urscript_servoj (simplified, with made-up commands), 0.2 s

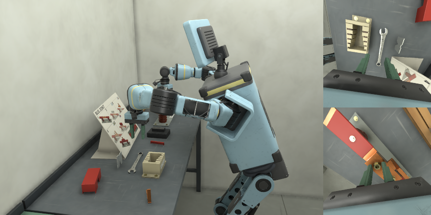R joints 123 68 -96 82 94 -93 -47, 511 -502 142, 1 1 -100, 87 -49 1, 26. L joints 141 45 -115 107 -72 80 144, 474 233 163, 0 0 -100, 100 -3 0, 43. Torso joints 445. Base. Camera 12 1521 724, 24 -93 -29, -97 -24 -4
right: servoj([2.1397, 1.1786, -1.6817, 1.4240, 1.6364, -1.6246, -0.8181])
right: rq_move(194)
left: servoj([2.4579, 0.7913, -2.0144, 1.8720, -1.2609, 1.4026, 2.5153])
left: rq_move(155)
set_torso([0.445])
set_base([0.000, 0.000, 0.0000])

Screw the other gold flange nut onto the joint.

right: servoj([2.1367, 1.1775, -1.6806, 1.4246, 1.6340, -1.6259, -1.3312])
left: servoj([2.4571, 0.7917, -2.0149, 1.8723, -1.2611, 1.4023, 2.5153])
